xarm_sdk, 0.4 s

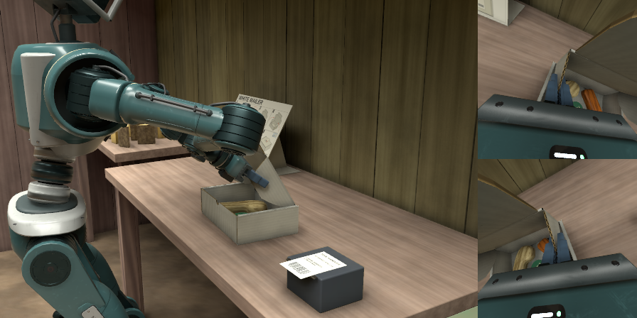R 469 -131 157, 80 -3 -60, -11 -99 -10, 3. L 459 98 160, 80 10 -59, 20 -98 10, 3. Base. Camera -62 -1282 543, 36 90 -25, 93 -38 -1
right.set_servo_cartesian([468.9, -130.9, 156.8, -170.7, -52.6, -13.9])
right.set_gripper_position(25)
left.set_servo_cartesian([459.1, 97.6, 160.0, 170.4, -53.4, 19.2])
left.set_gripper_position(20)
base.move(0.0, 0.0, 0.0)

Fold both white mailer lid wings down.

right.set_servo_cartesian([444.9, -133.3, 113.1, -161.1, -61.9, -20.3])
right.set_gripper_position(44)
left.set_servo_cartesian([435.2, 97.2, 115.8, 162.1, -62.6, 24.3])
left.set_gripper_position(41)
